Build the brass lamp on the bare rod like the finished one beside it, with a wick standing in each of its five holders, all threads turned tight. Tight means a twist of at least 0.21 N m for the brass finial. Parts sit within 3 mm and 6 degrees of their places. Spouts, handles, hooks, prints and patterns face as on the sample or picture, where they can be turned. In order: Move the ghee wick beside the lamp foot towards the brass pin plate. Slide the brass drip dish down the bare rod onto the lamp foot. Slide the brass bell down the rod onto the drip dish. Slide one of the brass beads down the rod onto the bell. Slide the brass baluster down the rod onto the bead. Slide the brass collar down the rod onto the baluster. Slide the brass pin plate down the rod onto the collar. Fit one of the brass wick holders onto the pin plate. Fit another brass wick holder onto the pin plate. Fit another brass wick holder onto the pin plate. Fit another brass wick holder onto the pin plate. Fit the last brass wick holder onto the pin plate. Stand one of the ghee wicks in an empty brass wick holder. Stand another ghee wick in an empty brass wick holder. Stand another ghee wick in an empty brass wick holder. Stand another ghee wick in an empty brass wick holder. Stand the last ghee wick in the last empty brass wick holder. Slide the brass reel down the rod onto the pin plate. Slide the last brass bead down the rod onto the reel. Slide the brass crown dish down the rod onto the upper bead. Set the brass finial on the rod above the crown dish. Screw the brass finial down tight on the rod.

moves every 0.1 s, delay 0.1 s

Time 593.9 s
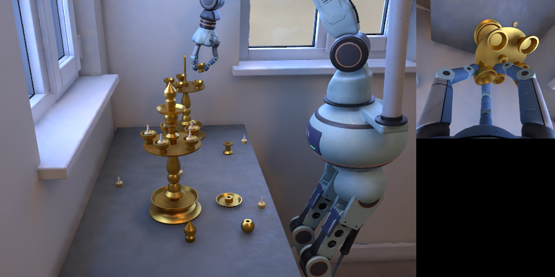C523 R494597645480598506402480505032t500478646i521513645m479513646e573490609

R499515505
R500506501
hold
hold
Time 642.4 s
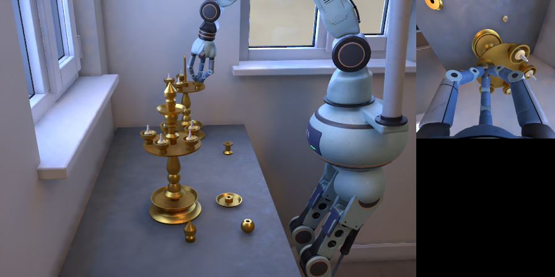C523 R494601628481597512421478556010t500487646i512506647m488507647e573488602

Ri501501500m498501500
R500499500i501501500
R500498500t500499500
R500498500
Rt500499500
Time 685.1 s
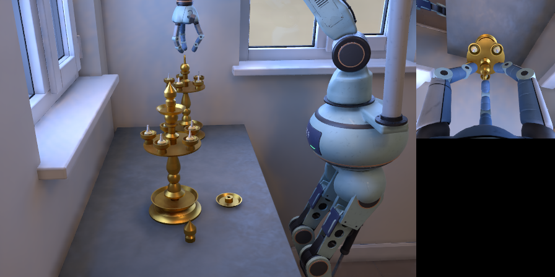C523 R484573623501600501402501518033t500475646i521512646m479512646e566493603

R513510452500491500500t500504499i495497498m505497498
R513517452499491500500t500499501i502501501m498501501
R513521453499491500500
R513524455499491500500
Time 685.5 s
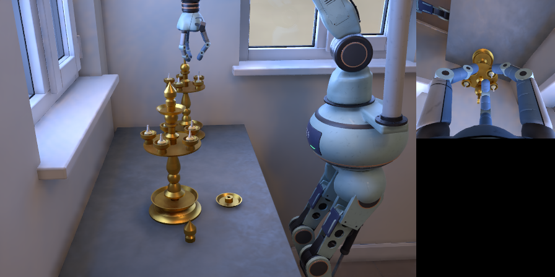C523 R489578605501600501400500507031t500476646i520511646m480512645e571489597

R512526456499490500500
R512528456499489500500
R512527458499489500500
R512528458499490500500
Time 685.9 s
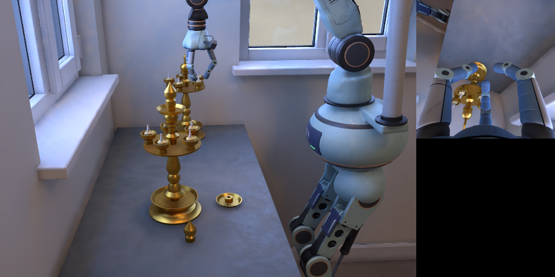C523 R495589585500600501400500491034t500475647i522512646m478513646e572488590

R512529458500490500500
R512530458500489500500
R513530458499489500500
R513530460499490500500
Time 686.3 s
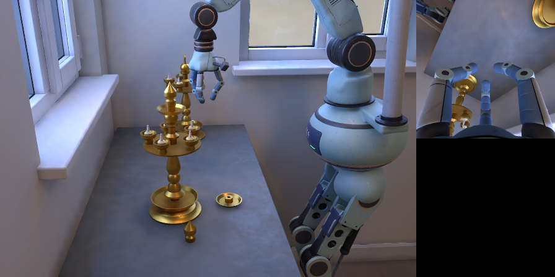C523 R500602567500600501403501475034t500475647i522512646m478513646e570490584

R513531460499490500500
R513531460499490500500
R513531459499490500500
R513531459499490500500
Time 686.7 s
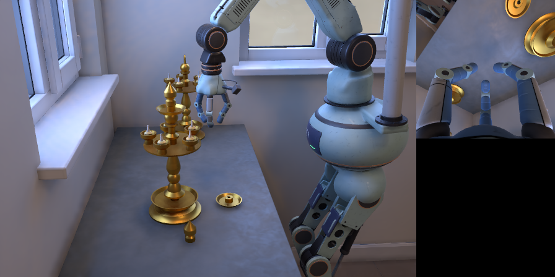C523 R507618547500600501409501459035t500475647i522512646m478513646e564496573

R512531459499491500500
R512532460499491500500
R512532461500492500500
R513533460500492500500
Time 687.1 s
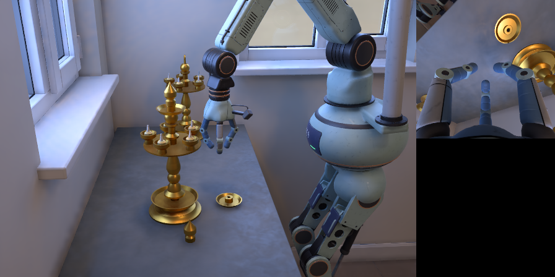C523 R512632529500600501415501447035t500475647i522512646m478513646e560504561

R512533461499493500500
R511532465499493500500
R509528473499495500500
R506523481499497500500
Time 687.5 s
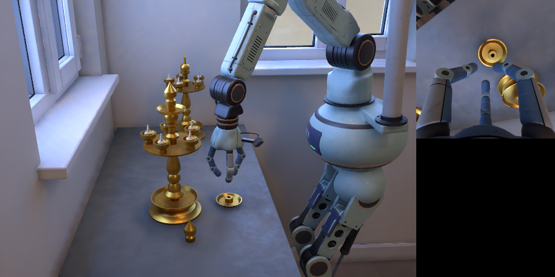C523 R517646514501600501421501439035t500475647i522512646m478513646e556515549

R503513490499498500500
R501505497
R500501500
hold
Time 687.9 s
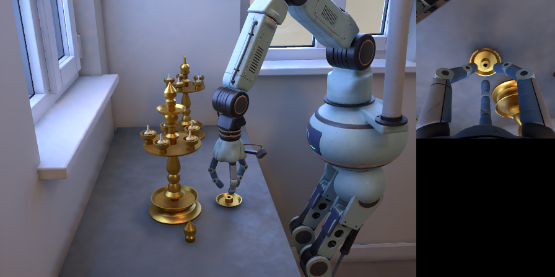C523 R517649511501600500422501438035t500475647i522512646m478513646e556517547

hold
R501507500
R501514501
R501518501
R500518500500500501500
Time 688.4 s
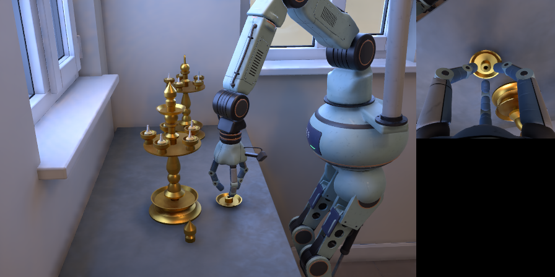C523 R518653512501600500422501438035t500475647i522512646m478513646e554521545

R500515500
R500511500
R500506500
hold
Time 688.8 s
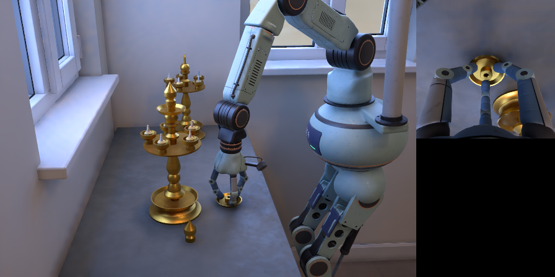C523 R518659512500600500422500438034t500475647i522512646m478513646e553524544

Rt500505500i496498500m503498500
hold
Rt500505500m504498500
Rt500505500i496498500m504498500
